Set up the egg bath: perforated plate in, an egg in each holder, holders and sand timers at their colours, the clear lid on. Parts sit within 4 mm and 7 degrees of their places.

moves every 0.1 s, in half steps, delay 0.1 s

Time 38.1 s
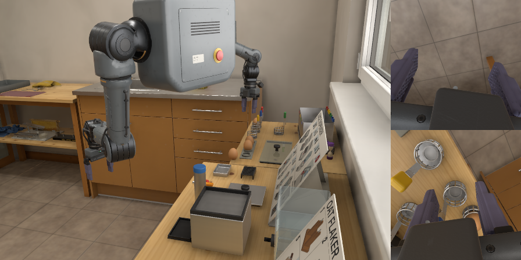C519 R565626680493599490419500558050e511521664 L389663584500600500568500573094e432600505

R462506398483470511500e467500493
R463508397482468509500e469494493
R465510396481468507500e465502491
R471510401482470506500e461518489
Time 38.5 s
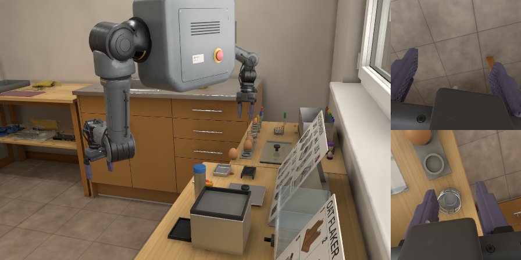C519 R557628657490596475407500537050e503521662 L389663584500600500568500573094e432600505

R493516412482470506500
R513522429481470505500
R529524452484476502500
R534522471488482501500
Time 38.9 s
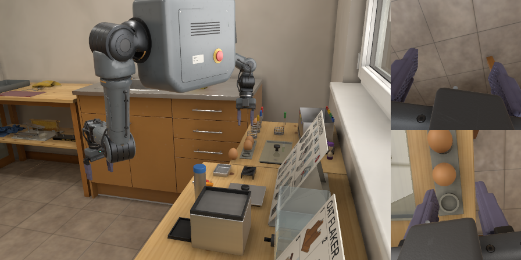C519 R558632641494592461401500516050e501529661 L389663584500600500568500573094e432600505

R522514486
hold
R501500502500500500500
hold
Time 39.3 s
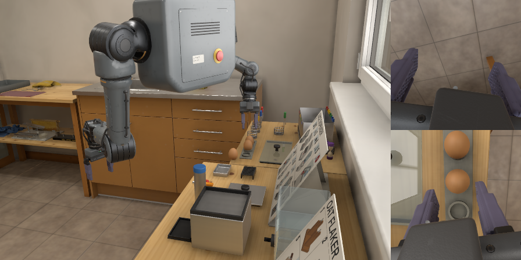C519 R561634639495591458401500512050e503532661 L389663584500600500568500573094e432600505

R500502500
R498518494
R497536487
R497548480
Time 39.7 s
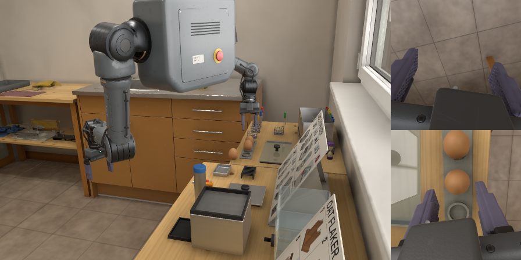C519 R561638638495591458401500512050e503535660 L389663584500600500568500573094e432600505

R497550480
R498540484
R500526490
R499512496
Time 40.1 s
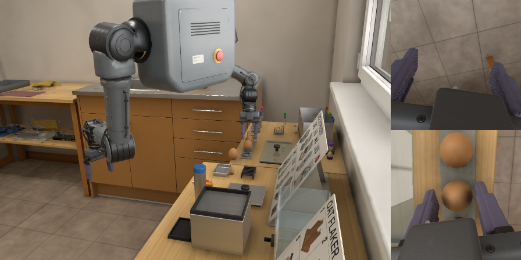C519 R560647634495591458401500512050e505540659 L389663584500600500568500573094e432600505

hold
hold
R500500500500500500487
hold
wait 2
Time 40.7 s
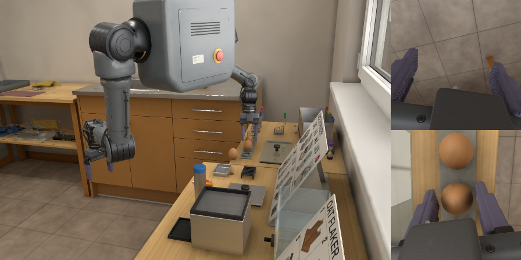C519 R560648634495591458401500512050e505541659 L389663584500600500568500573094e432600505

hold
hold
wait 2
R501480502500498500500
R501460502500492500500
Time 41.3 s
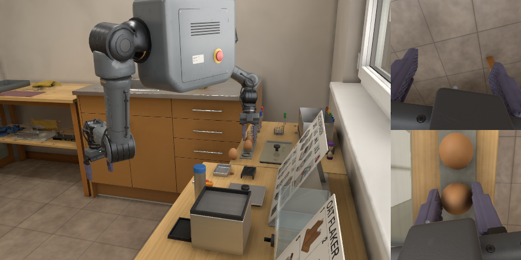C519 R560647634495591458401500512041e504540659 L389663584500600500568500573094e432600505

R501444507500482500500
R503434513500472500500
R507436525500466500500
R507444538498464501500
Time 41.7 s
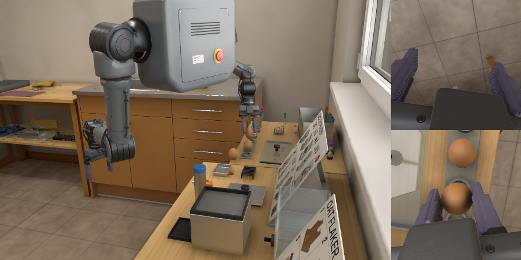C519 R561634637502591459400500495041e495534658 L389663584500600500568500573094e432600505

R509456551498464501500
R512468564500464500500
R510480575500464500500
R511490585500464500500
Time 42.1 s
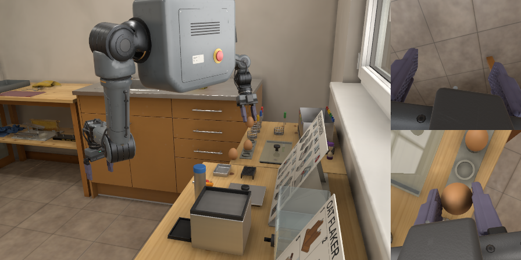C519 R563625649513591460405500467041e490531657 L389663584500600500568500573094e432600505

R513494591502464499500
R513496591502466499500
R513496591500466500500
R513498591500464500500
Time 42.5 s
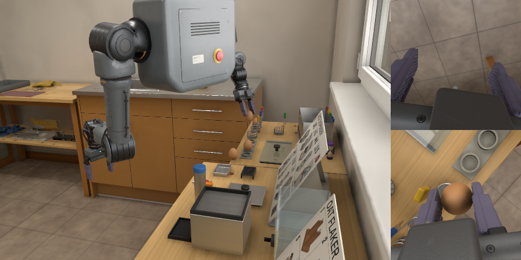C519 R566624669524591465418500443041e492531657 L389663584500600500568500573094e432600505

R516502586502464499500
R517510578502464499500
R523520563500464500500
R528528546501464502500
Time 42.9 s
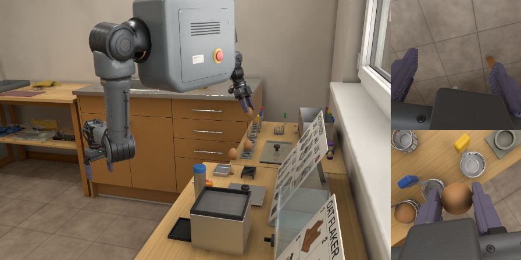C519 R569625688533591473437500422041e498535659 L389663584500600500568500573094e432600505

R534540531501464502500
R536548520500466500500
R533546507502472499500
R527536499503480500500
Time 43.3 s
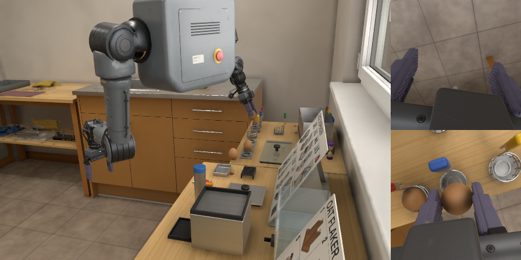C519 R577634694538591483459500409041e502544657 L389663584500600500568500573094e433600505

R513520497500490500500
R504504499500496500500
hold
R500500500
